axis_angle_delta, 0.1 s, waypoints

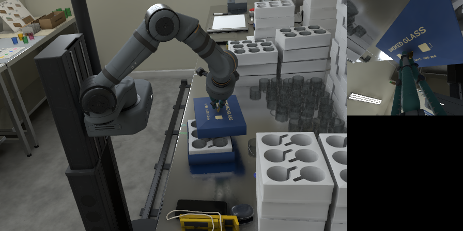R 411 126 154, -6 60 -80, 4 -80 -60, 16. Base. Camera 376 -1042 796, -11 86 -50, 99 6 -11

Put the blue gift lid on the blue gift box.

position: -3.3 -5.2 -0.4; rotation: -0.69 0.55 -0.47 4.2; gripper: 0.0
base: 0.0 0.0 0.0
